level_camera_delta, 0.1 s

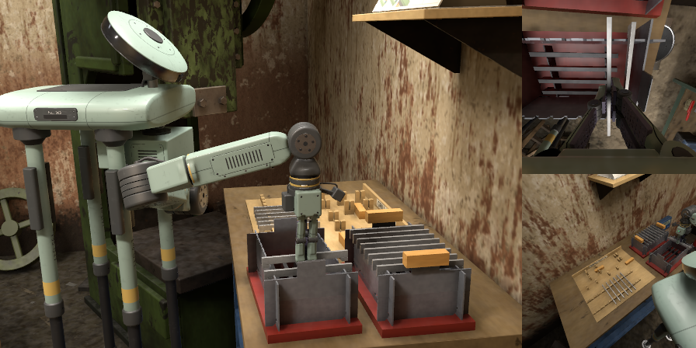R 81 475 1118, 0 100 -1, 16 -1 -99, 5. Base. Camera 630, -1 26 97, 100 3 0

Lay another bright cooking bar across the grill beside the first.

R500505500500500500495 B500500500
